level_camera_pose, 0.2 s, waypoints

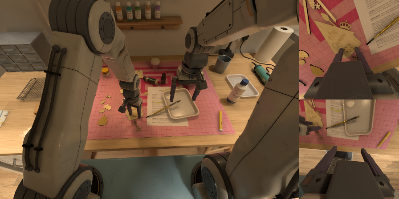R 135 424 350, 0 100 0, 100 0 4, 80. L -78 615 393, 0 100 0, 93 0 -36, 40. Camera 634, 0 78 63, 100 0 0
R534606338500600500600500504080 L481654348500600500593500464040

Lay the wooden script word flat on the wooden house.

L481651348500600500593500465020
